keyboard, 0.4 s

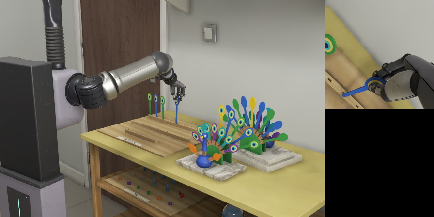R 65 522 1986, 2 100 1, 73 -2 69, 0, tips 13 35 104, 20 44 105, 6 44 105, -9 34 53. Base. Camera 660, 0 27 96, 100 1 0

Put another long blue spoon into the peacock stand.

> d15 r33 s56 k1 l1 thumb 0 1 0 index 0 -3 0 middle 1 -2 0 ring 0 0 -3
